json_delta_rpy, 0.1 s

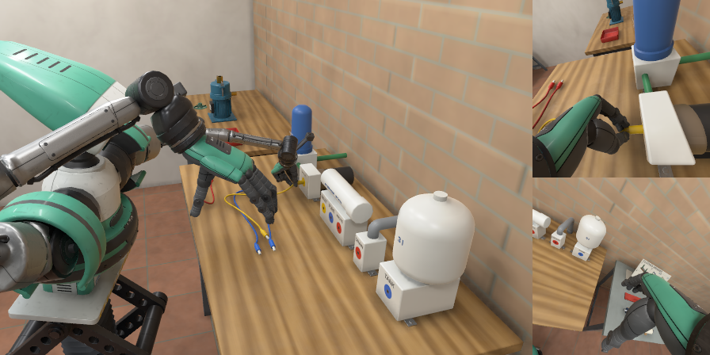R 386 -244 436, 0 0 -100, 100 0 0, 96, tips 15 -12 123, 21 106 124, 4 106 125, -13 107 122, -28 104 102. L 545 583 52, 36 10 -93, 55 -82 13, 2, tips 14 -36 124, 23 -52 126, 8 -54 125, -10 -41 58, -22 -41 52. Base. Camera 439 -840 793, 0 89 -45, 100 -1 -1

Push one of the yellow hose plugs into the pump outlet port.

{"left": {"grip": 0.30, "thumb": {"thumb_x": 0.5, "thumb_y": 2.5, "thumb_z": 0.7}, "index": {"index_x": -0.7, "index_y": -3.8, "index_z": 1.1}, "middle": {"middle_x": 0.8, "middle_y": -2.9, "middle_z": 0.5}}, "base": {"forward": -0.3, "left": -0.2, "turn_left": 0.1}}
